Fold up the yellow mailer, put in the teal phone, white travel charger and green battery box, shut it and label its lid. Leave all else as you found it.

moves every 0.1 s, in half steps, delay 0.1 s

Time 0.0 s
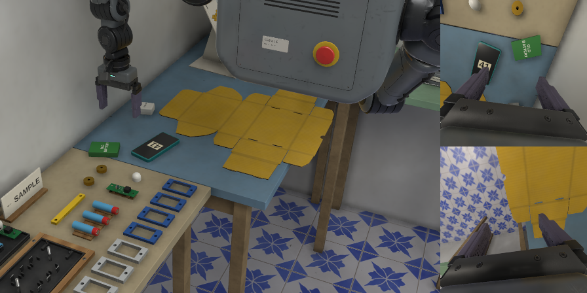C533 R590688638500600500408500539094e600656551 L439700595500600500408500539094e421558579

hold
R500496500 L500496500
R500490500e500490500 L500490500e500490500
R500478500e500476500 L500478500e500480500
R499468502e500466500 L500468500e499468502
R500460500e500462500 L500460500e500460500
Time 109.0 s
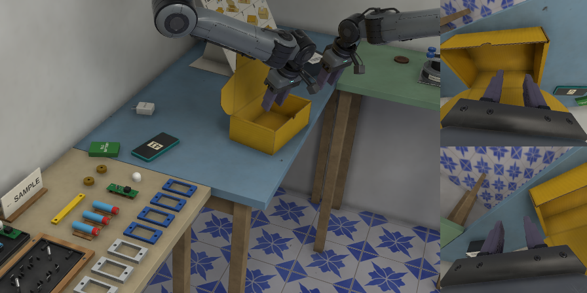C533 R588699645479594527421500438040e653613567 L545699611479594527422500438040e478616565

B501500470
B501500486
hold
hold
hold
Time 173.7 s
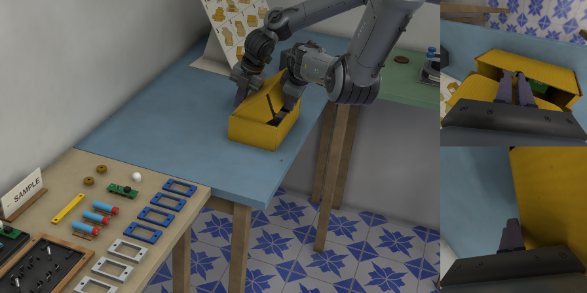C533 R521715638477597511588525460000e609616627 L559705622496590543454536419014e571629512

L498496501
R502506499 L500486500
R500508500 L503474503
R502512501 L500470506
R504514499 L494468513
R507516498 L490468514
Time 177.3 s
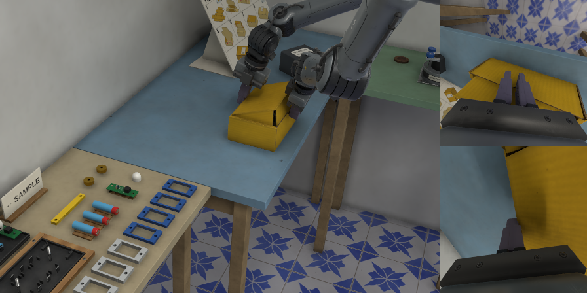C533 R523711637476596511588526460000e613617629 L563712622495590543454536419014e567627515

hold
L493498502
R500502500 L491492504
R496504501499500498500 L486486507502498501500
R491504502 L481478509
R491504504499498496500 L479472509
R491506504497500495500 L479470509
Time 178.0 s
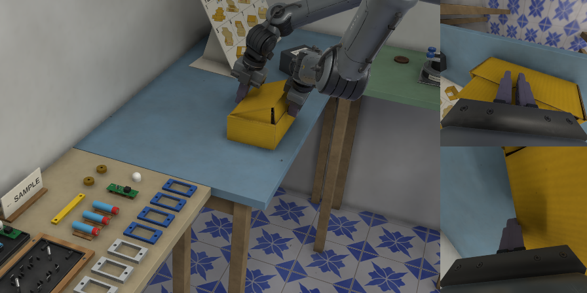C533 R522711637477597511588526460000e611616629 L562710623496590543454537419014e566627515

R488506505497500495500 L479472509
R486504507499500496500 L481476507
R486504505 L481478507
R491506504499500498500 L482482506
R493506502 L486484507
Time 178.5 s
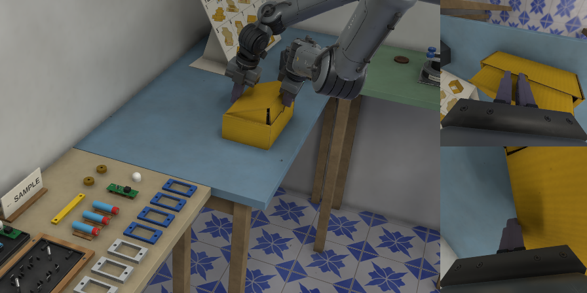C533 R518712639480598509589522460000e603613626 L557703625495590543454537419014e564627515

L488488505
R500502500
hold
hold
hold
R506476533 L508504471501500504486
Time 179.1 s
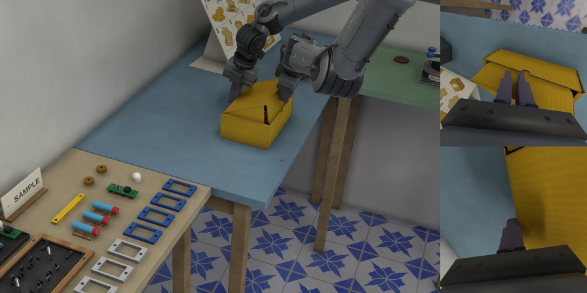C533 R517713639481598508589521460000e600611625 L555701626495590543454537419014e564627515

R514452566498504499500 L518506439504500509500e490522427
R526454588487528509500 L514510423504500509500
R535472592476554519500 L496508420504500507500
R552488591470566521500 L482508421504500507500
R559496580468568520500 L476510421504500509500
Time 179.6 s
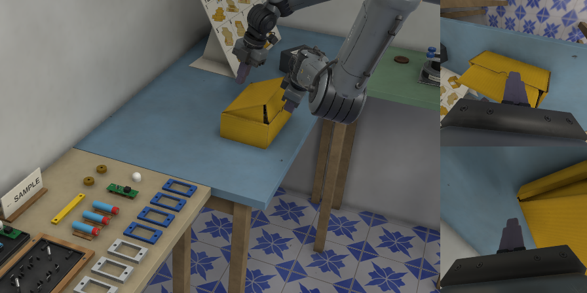C533 R524704659474596503573522435000e610611635 L556702608489588546452536420000e561631498

R575512559464568517500 L465516429504500509500e473496431
R589524532460566516500 L458522439504500509500e472492443
R594534504459564516500 L446530455504500509500e477492463
R593540484457564513500 L442536470502500507500e480494482
R584544464455562513500 L439540488504500507500
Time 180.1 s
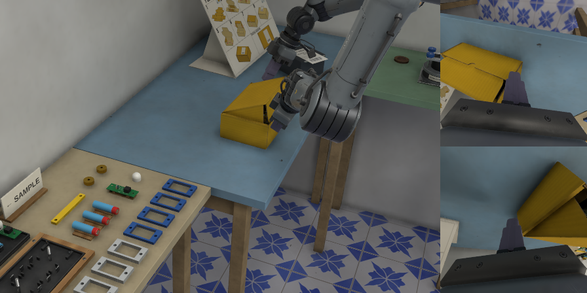C533 R547710668457590491516498401000e633619636 L544708592482585549449535421000e555630480

R571544453456558511500 L446544502504500509500
R549536449465542507500 L465542515502500509500
R527524451478524505500 L480532528504500507500
R505510466491510502500 L495518528503500505500
R496504476 L505506520
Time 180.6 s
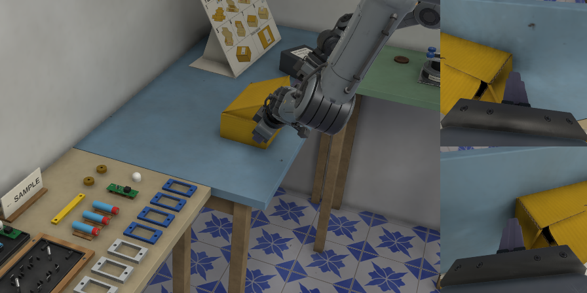C533 R561719656445582484478467408000e649627624 L534719595476582552447534422000e553630487

R492500483 L506500516
R495500488 L503500511
R496500491 L502500507
hold
hold
R494494492495498495500 L500494506500500494500
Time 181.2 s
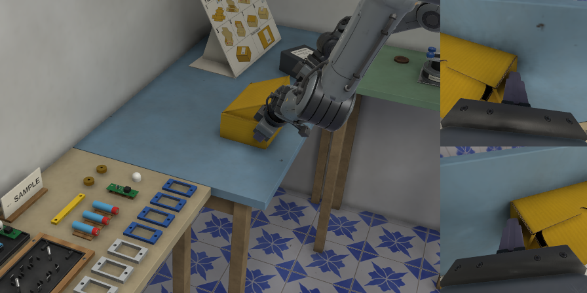C533 R560719654445582485477468408000e650628621 L535719598475582552446533422000e554630490

R491488494492498490500 L498488508497500489500
R488480499492498485500 L497478512494500484500
R488478499491498481500 L496474514493500480500
R485476500491498481500 L494472513494502478500
R486476498489498480500 L493472512494502478500
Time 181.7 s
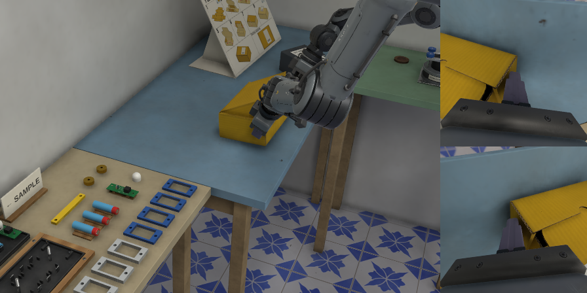C533 R559716654455587480473466410000e645627624 L534716598484587547451534420000e552629491

R486478498489498480500 L491474512493500480500
R485480500490498483500 L490476514493500481500
R485484500492498485500 L493478512494500482500e487488532
R488486499491498487500 L495482511496500484500
R488488497492498490500 L495486509499500489500
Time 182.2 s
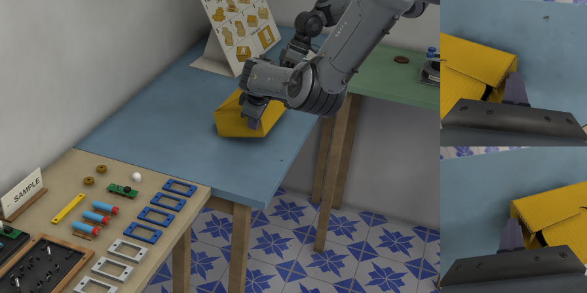C533 R556710655470592473467463413000e633622631 L531710600500592539457535417000e550627499

R491492495495498495500 L500488508500500492500
R496496493497498497500 L502492507
R498498493
hold
hold
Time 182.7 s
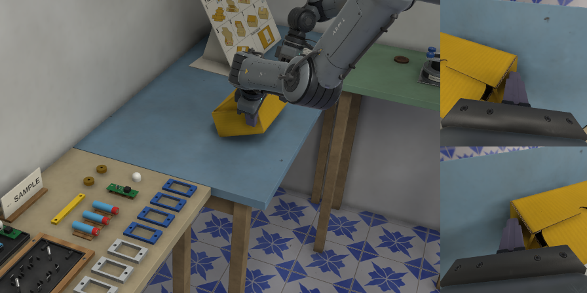C533 R555709656476592470465463414000e627619634 L530708600506593537459536416000e549626502

hold
R500504492500498506500 L505502505503502505500
R503510490503498513500 L510508503508502510500
R509516488506498518500 L516514500510500515500
R510520486507500520500 L519518499511500520500
R509520488509500521500 L518520501511500520500
